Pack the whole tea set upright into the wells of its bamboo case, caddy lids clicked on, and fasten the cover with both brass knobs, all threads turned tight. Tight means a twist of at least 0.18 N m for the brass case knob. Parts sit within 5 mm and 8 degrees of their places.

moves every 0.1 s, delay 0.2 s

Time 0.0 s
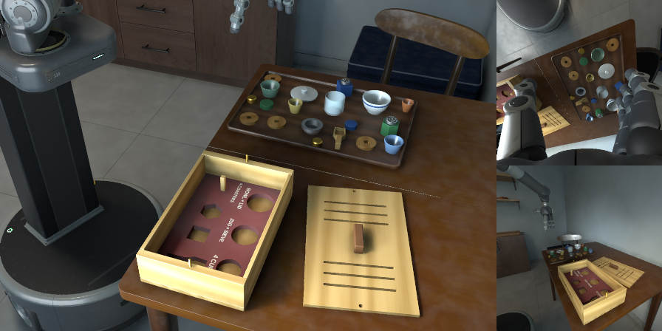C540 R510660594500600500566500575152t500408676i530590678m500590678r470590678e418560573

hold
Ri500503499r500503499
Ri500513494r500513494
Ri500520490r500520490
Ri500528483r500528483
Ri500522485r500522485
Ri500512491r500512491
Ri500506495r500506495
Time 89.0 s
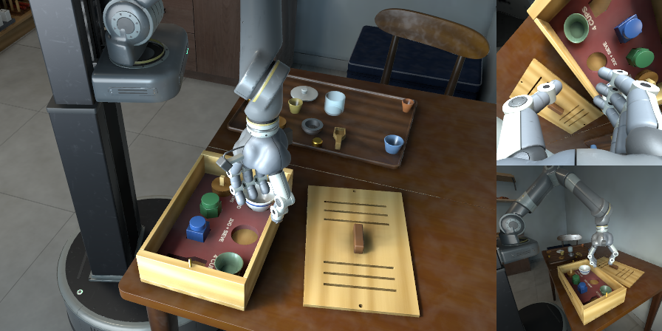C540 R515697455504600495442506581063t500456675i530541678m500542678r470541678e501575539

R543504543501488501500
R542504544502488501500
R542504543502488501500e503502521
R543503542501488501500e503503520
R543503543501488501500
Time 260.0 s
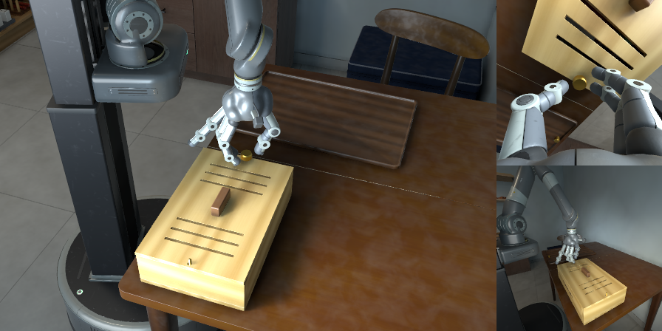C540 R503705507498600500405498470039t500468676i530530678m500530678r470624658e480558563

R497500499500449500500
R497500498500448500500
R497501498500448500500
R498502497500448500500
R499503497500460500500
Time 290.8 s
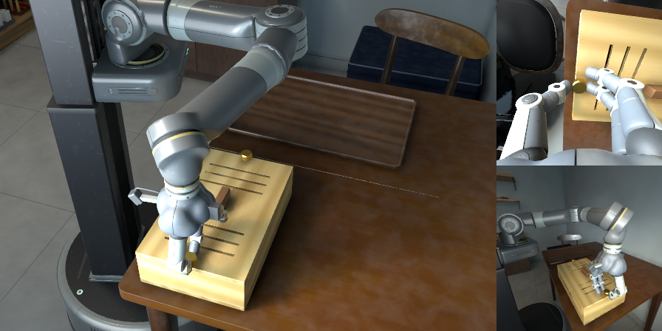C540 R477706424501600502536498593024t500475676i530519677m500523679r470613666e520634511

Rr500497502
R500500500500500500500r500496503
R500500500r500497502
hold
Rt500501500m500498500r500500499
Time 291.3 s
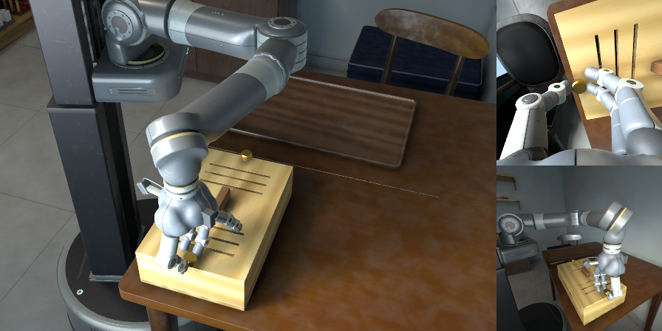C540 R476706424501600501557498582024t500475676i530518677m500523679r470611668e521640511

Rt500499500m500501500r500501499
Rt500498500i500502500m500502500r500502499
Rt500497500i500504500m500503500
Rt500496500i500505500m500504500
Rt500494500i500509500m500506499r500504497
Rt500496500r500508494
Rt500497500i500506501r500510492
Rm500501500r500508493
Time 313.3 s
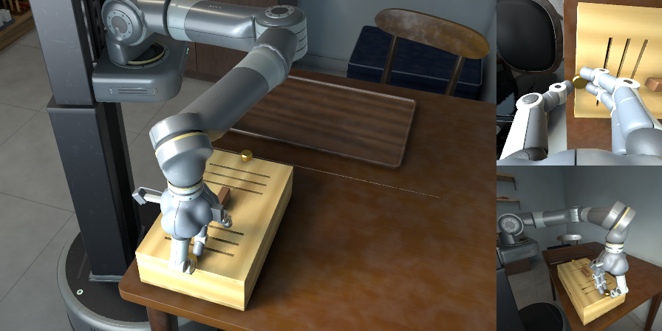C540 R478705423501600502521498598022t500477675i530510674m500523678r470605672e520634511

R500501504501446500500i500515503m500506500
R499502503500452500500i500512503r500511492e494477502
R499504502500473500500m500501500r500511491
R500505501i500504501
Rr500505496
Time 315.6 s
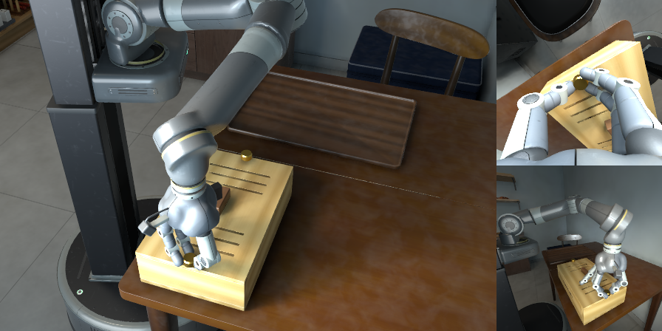C540 R479707425500600502446498584016t500481674i530509673m500520677r470608670e518620513

R498499497499556500500
R498499498500549500500i500494498m500476490r500499500
R498499499500529500500
Ri500498499m500474489
Rr500496502
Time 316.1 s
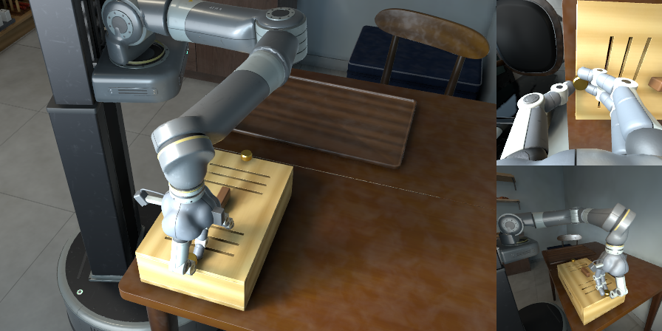C540 R478707423501600502540498592017t500481674i530505672m500521677r470608670e520636511

Rr500493504
R500498502t500516494i500499500m500482494r500496502
R500496502t500504499m500495499r500502499
R500494502500495500500t500499500i500501500m500501500r500505497
R501494503500474500500t500498500i500502500m500502500
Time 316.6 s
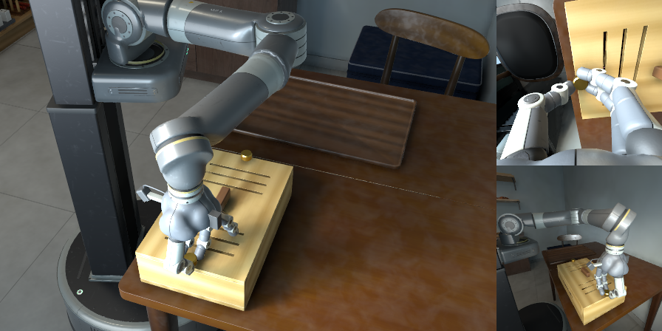C540 R478707423501600502547498588017t500481674i530504672m500521678r470602673e520637510

R501494504500454500500t500498499i500504500m500503499
R501496505500447500500t500496499i500508501m500505499r500503498e498471506
R500499504500446500500t500490500i500518503m500507500r500510493
R499502504500445500500t500492501i500518504m500505500r500513490
R499503503500452500500i500515504r500513490
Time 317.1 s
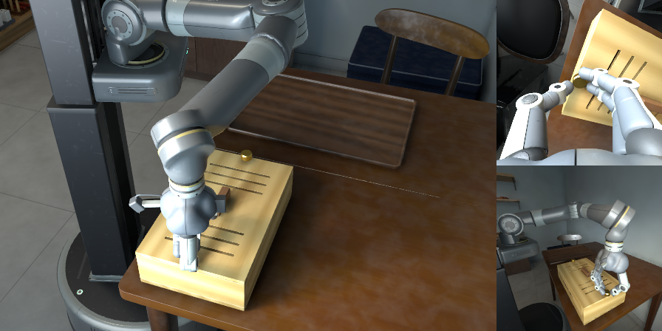C540 R478705424500600502490498600025t500477674i530509673m500525678r470607670e520626512

R499504502500474500500t500497501r500509493
R500504501i500505502r500506496
hold
R500501500499500500500r500501499
Ri500501500
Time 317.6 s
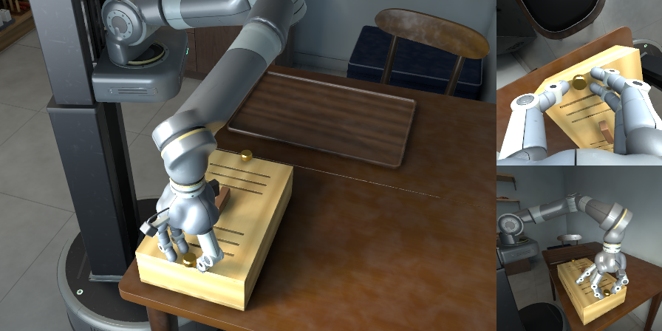C540 R478707425499600502431498573038t500469675i530528678m500530678r470624658e517616513

Rt500499501r500502498
Rt500498501r500503497
hold
Rt500505501i500494500m500495501r500503497
Rt500512500i500487500m500489500
Rt500512500m500489500
Rt500503499i500498499m500498499r500503497
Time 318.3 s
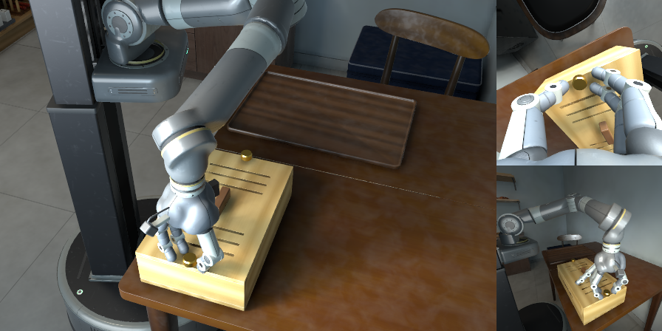C540 R478707425499600501431499573037t500469676i530529678m500529678r470622659e517616513

Rt500508496i500495497m500493497r500501499
Rt500519492i500487494m500485494r500498502
Rt500528486i500479491m500477491r500495504
Rt500523490i500486495m500480493r500492506
R499499500501507500500t500523489m500477491r500492506
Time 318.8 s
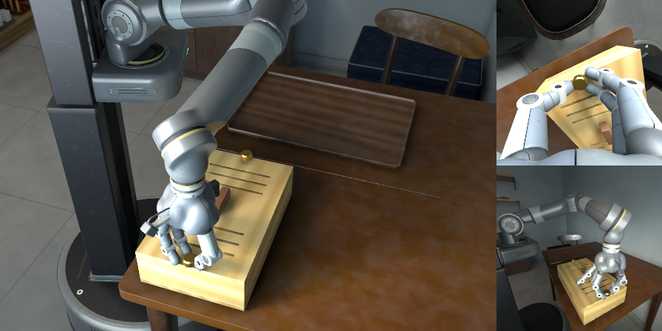C540 R478707425499600501431499573019t500479675i530515676m500521677r470620661e517616513

R499499499501528500500t500523489r500495504e505518499
R499499498500547501500t500525488i500491496m500475490
R499499497500555501500i500492497r500499500
R498499497500556500500i500496499
R498499497500556500500i500501501m500473489r500498501
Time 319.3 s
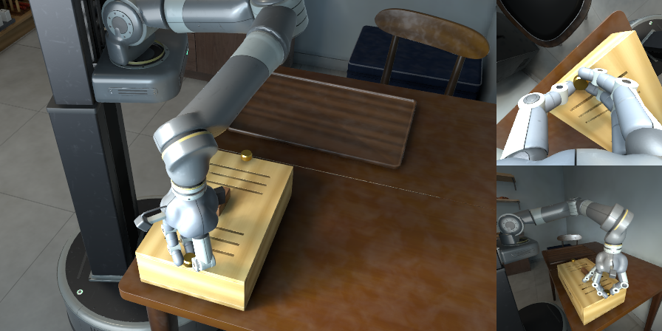C540 R479707424499600502463498593016t500481674i530505672m500521677r470609670e519623513

R498499498500550500500i500502502r500495503e502530496
R498499500499529500500i500504502r500494504
R499499503499510500500i500507504m500472488r500495503
hold
Ri500509505r500499500
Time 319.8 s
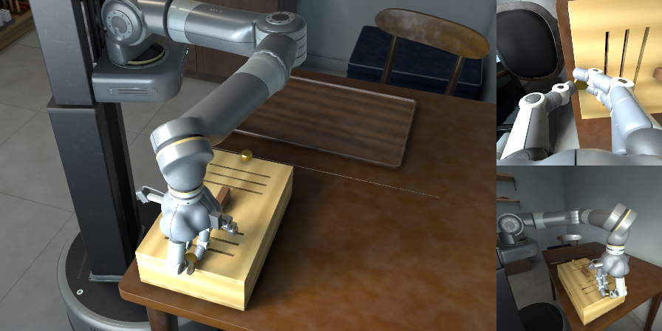C540 R478707422500600501546499589015t500483673i530498669m500522678r470604673e520637510

hold
Rt500515493i500506503m500481492
R501499502t500503499i500501501m500495499
Rt500499500i500501500m500501500
R501498501t500497500i500503501m500502500
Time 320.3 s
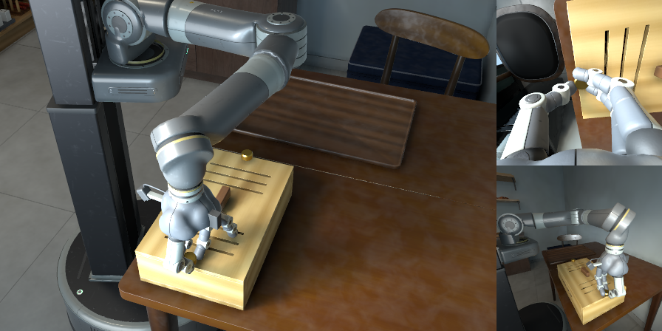C540 R478707422500600501547499588015t500484673i530498669m500522678r470601674e521637511

R501498501t500497499i500505501m500503499
R500497501t500495500i500511503m500505500r500503499
R501495501t500483501i500526507m500514500r500513492
R501488500t500474502i500540509m500520500r500515490
R500478500t500477502i500552506m500518500r500516488
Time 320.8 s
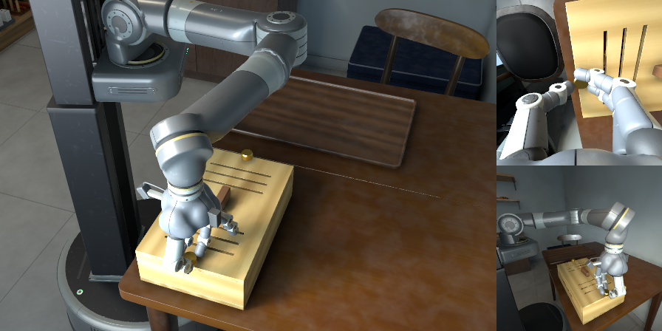C540 R478706423500600501548499588026t500478674i530503670m500527678r470604673e521637511

R499465501i500530503m500510500r500511491
R499455503i500511500r500508493
R498449506i500497500r500505496
R496450513501500500500t500498500
R492462524
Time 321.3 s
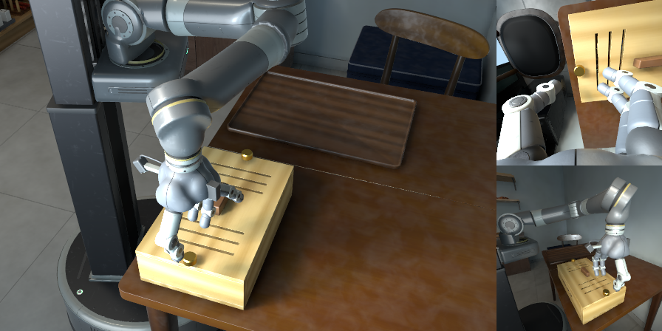C540 R478688424501600501548499588069t500454676i530549678m500546678r470622659e520626512

R490477532
R491491531
R492499527
R494502519
R497502511
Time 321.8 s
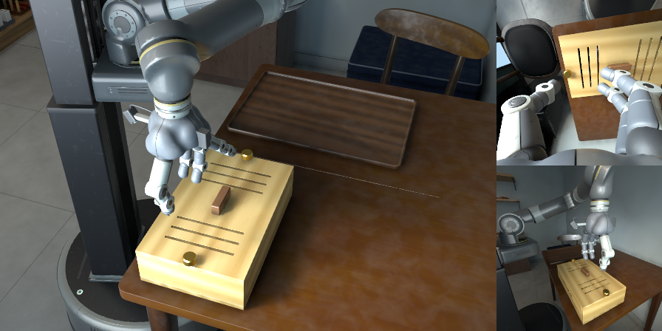C540 R473674438501600501548499588070t500453676i530546678m500546678r470625657e520611522

R498501505
hold
R500500500
hold
hold
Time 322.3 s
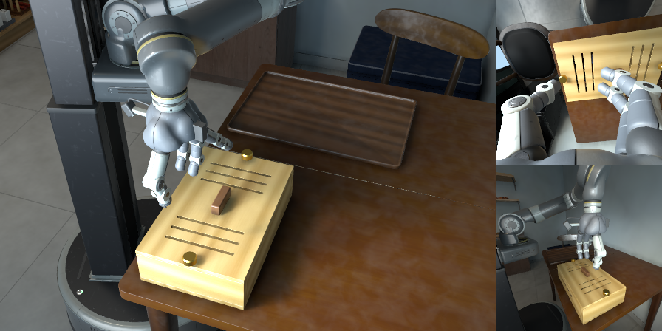C540 R472674442501600501548498588070t500453676i530546678m500546678r470624657e521611526

hold
hold
hold
hold
hold
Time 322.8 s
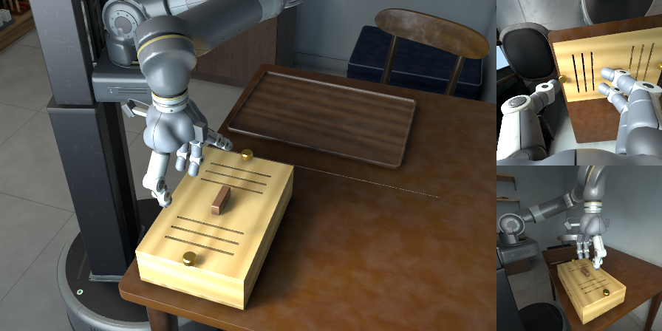C540 R472674442501600502548498588070t500453676i530546678m500546678r470624657e521611526

hold
hold
hold
hold
hold
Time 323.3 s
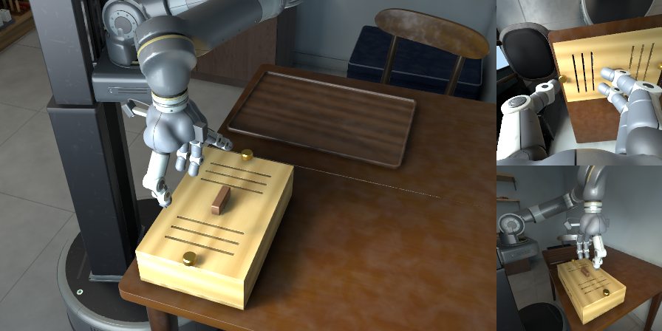C540 R472674442501600502548498588070t500453676i530546678m500546678r470624657e521611526

done
